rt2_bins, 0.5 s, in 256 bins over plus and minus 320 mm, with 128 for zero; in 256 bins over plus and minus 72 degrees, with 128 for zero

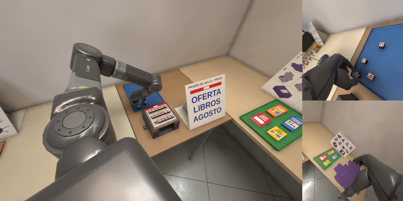R 539 -216 646, 0 0 -100, 100 0 0, 96, tips 15 -12 123, 21 106 124, 4 106 125, -13 107 122, -28 104 102. L 292 520 50, 0 0 -100, 63 -77 0, 14, tips 15 -26 124, 15 -67 125, 6 -43 74, -10 -40 66, -21 -39 60. Base. Head 52 47. Camera 41 65 624, 42 54 -73, 79 -61 0

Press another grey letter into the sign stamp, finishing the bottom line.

0 128 128 128 128 128 128 0 128 128 128 128 128 128 128 128 128 128 128 128 128 128 128 128 128 126 128 128 128 219 128 128 128 128 128 128 128 128 128 128 128 128 128 128 128 128 128 128 128 128
